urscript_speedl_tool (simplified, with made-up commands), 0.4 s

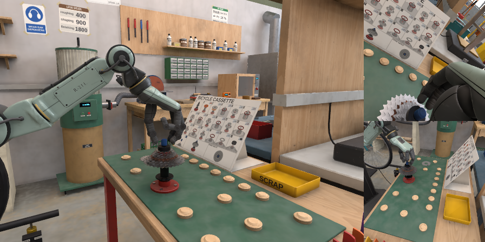R -56 177 697, 0 100 0, 93 0 37, 33, tips 20 30 149, 31 82 150, 8 82 150, -13 48 80. Base. Camera 340, 0 18 98, 100 0 0

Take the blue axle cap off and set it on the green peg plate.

speedl(in_tool([0.000, 0.000, 0.007, 0.00, 0.00, 0.00]), a=5)
rq_move(217)
set_thumb([0.000, 0.011, 0.000])
set_index([0.000, -0.015, 0.000])
set_middle([0.000, -0.018, 0.000])
set_ring([0.000, 0.000, 0.000])
set_base([0.000, 0.000, 0.000])
